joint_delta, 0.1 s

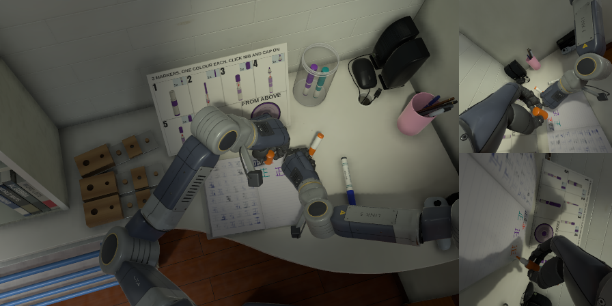R joints 12 65 -117 80 -5 -60 43, 573 -11 61, 67 -44 -60, 55 83 0, 13, tips 14 32 124, 25 60 126, 7 61 125, -10 43 56, -22 42 51. L joints 37 56 -54 95 68 -86 -21, 507 101 237, 1 -3 -100, -50 86 -3, 10, tips 15 -34 124, 25 -59 126, 6 -58 125, -10 -43 56, -22 -41 51. Torso joints 581. Base. Camera 127 176 1132, 39 1 -92, 6 -100 1

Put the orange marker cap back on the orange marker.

R523535568526686532465487t502515496i498492497m499493497r500500500l500500500 L500501500500500500501490t503484495i497512495m500504498r500500500l500500500 B500500500
